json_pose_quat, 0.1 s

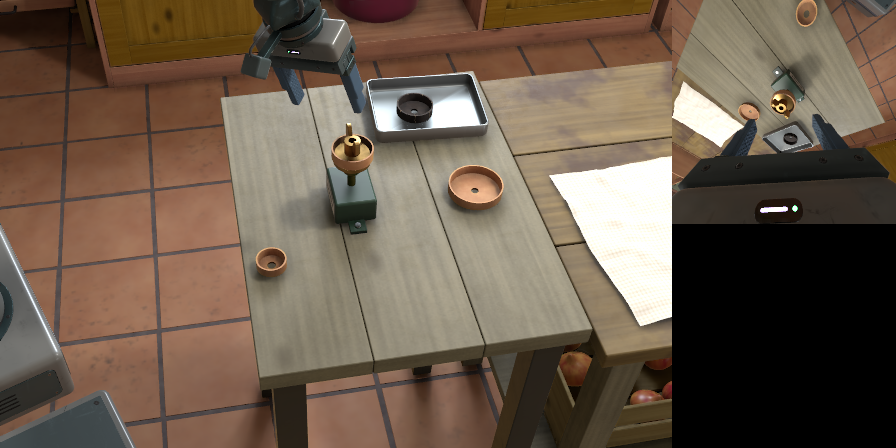R 588 -83 212, 30 -5 -95, -53 82 -20, 80. Camera 126 -851 934, 36 58 -73, 85 -52 1
{"arm": {"position": [0.588, -0.083, 0.212], "rotation": [0.137, -0.290, 0.945, -0.066], "gripper": 0.080}}

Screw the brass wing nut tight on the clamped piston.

{"done": true}
